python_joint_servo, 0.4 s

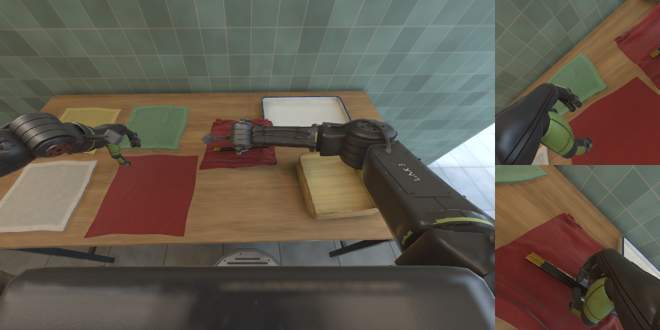R joints 71 10 -97 82 34 -69 82, 536 36 15, 1 -1 -100, 100 8 1, 4, tips 17 33 107, 18 59 108, 6 44 64, -10 42 57, -22 42 52. L joints 69 87 -79 125 56 -55 49, 421 356 140, 0 0 -100, -100 0 0, 55, tips 15 -12 124, 24 -82 125, 7 -82 125, -10 -40 66, -21 -39 60. Torso joints 450. Base. Head 0 57. Camera 93 3 585, 54 0 -84, 0 -100 0
right.servo_j([1.234, 0.177, -1.701, 1.430, 0.587, -1.198, 1.435])
right.gripper.move(0.004)
right.move_thumb(0.017, 0.033, 0.107)
right.move_index(0.018, 0.059, 0.108)
right.move_middle(0.006, 0.044, 0.064)
right.move_ring(-0.010, 0.042, 0.057)
right.move_little(-0.022, 0.042, 0.052)
left.servo_j([1.202, 1.515, -1.381, 2.185, 0.970, -0.961, 0.859])
left.gripper.move(0.055)
left.move_thumb(0.015, -0.012, 0.124)
left.move_index(0.024, -0.082, 0.125)
left.move_middle(0.007, -0.082, 0.125)
left.move_ring(-0.010, -0.040, 0.066)
left.move_little(-0.021, -0.039, 0.060)
torso.move(0.450)
base.move(0.000, 0.000, 0.000)
head.move(-0.002, 0.999)

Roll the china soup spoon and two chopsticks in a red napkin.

right.servo_j([1.236, 0.177, -1.699, 1.428, 0.589, -1.198, 1.432])
right.gripper.move(0.002)
right.move_thumb(0.017, 0.034, 0.107)
right.move_index(0.018, 0.058, 0.108)
right.move_little(-0.021, 0.042, 0.052)
left.move_index(0.024, -0.081, 0.125)
left.move_ring(-0.010, -0.040, 0.065)
